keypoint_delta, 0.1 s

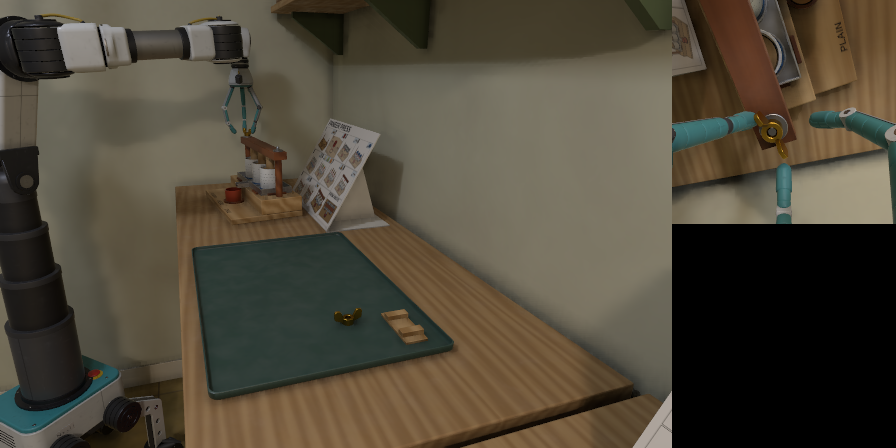R -320 201 1612, 0 100 0, -92 0 39, 56, tips 0 -35 200, 29 17 200, -30 17 199. Base. Camera 426, 0 32 95, 100 -1 0

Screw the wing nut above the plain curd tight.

R505504497505500498496500500t500498500i500500500m500500500
